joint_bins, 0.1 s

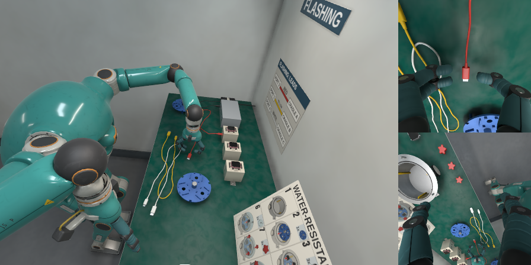R joints 118 118 -57 112 120 -115 -123, 337 -428 278, -1 0 -100, -90 43 0, 126, tips 0 -75 146, 12 74 147, -12 74 147. L joints 115 52 -83 100 95 -82 -121, 505 79 27, -1 0 -100, 97 -23 -1, 39, tips 0 29 129, 12 -28 131, -12 -28 130. Torso joints 371. Base. Camera 499 -629 769, 4 76 -65, 99 3 10

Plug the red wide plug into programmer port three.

128 128 128 128 128 128 128 255 128 128 128 128 128 128 128 128 128 127 128 128 128 127 128 128 61 128 126 128 128 130 128 128 130 128 128 128 128 128
